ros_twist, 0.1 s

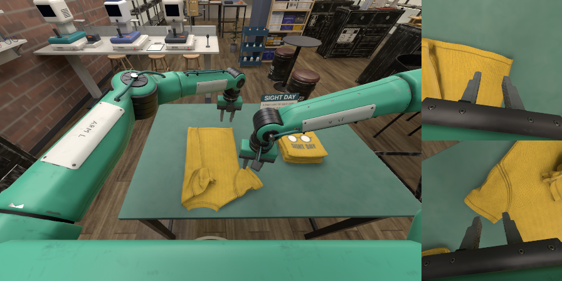R 418 -152 105, -1 0 -100, 19 98 0, 36. L 701 -79 94, 1 6 -100, 1 -100 -6, 37. Base. Head 0 49. Camera 134 -2 577, 66 0 -75, 0 -100 0

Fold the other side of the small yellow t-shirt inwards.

right_twist: {linear: {x: 0.012, y: -0.054, z: -0.023}, angular: {x: -0.02, y: 0.00, z: 0.48}}
right_gripper: {position: 0.036}
left_twist: {linear: {x: -0.009, y: -0.080, z: -0.028}, angular: {x: -0.18, y: 0.00, z: 0.01}}
left_gripper: {position: 0.037}
cmd_vel: {linear: {x: 0.000, y: 0.000}, angular: {z: 0.00}}
head: {pan: 0.00, tilt: 0.00}
